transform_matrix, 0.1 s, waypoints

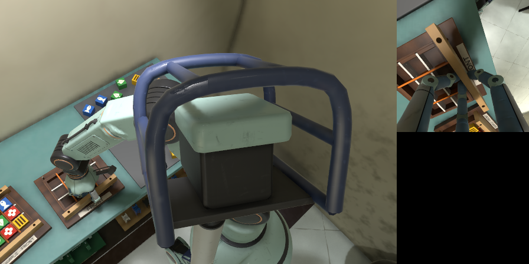R 326 305 61, -11 0 -99, -59 81 6, 12, tips 0 -13 145, 16 9 147, -10 4 144. Base. Camera -106 386 1132, 32 -41 -85, -64 -76 12
matrix: -0.801 -0.589 -0.108 0.326 -0.592 0.806 -0.004 0.305 0.089 0.061 -0.994 0.061; gripper: 0.012; thumb: 0.000 -0.013 0.145; index: 0.016 0.009 0.147; middle: -0.010 0.004 0.144
base: 0.000 0.000 0.000

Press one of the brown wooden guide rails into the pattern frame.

matrix: -0.800 -0.591 -0.104 0.326 -0.593 0.805 -0.008 0.305 0.088 0.055 -0.995 0.053; gripper: 0.000; thumb: 0.000 -0.008 0.143; index: 0.005 -0.001 0.140; middle: -0.004 0.007 0.142
